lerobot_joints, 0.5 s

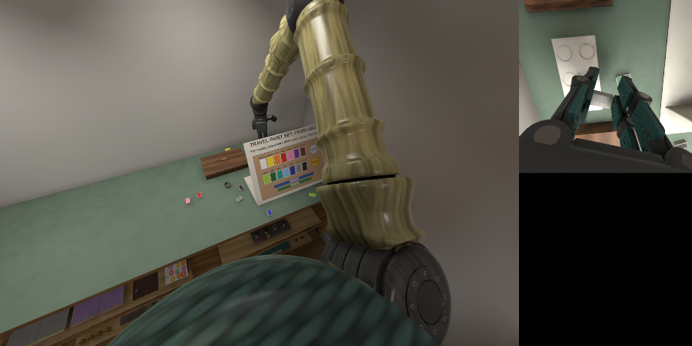R joints 127 22 -6 86 -21 -41 116, 782 -511 101, -6 -8 -99, -85 52 1, 29. Torso joints 659. Base. Head -33 48. Camera 117 -45 726, 56 -37 -74, -55 -83 0
{"j1.pos": 126.8, "j2.pos": 22.0, "j3.pos": -6.0, "j4.pos": 86.3, "j5.pos": -20.8, "j6.pos": -41.4, "j7.pos": 116.2, "grip.pos": 26, "t1.pos": 659.1, "forward.pos": 0.0, "left.pos": 0.0, "turn_left.pos": 0.0, "pan.pos": -33.5, "tilt.pos": 47.6}

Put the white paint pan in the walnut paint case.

{"j1.pos": 120.9, "j2.pos": 32.2, "j3.pos": -1.9, "j4.pos": 69.6, "j5.pos": -26.7, "j6.pos": -49.0, "j7.pos": 93.9, "grip.pos": 19, "t1.pos": 658.0, "forward.pos": -0.1, "left.pos": 0.0, "turn_left.pos": 0.0, "pan.pos": -33.4, "tilt.pos": 47.6}
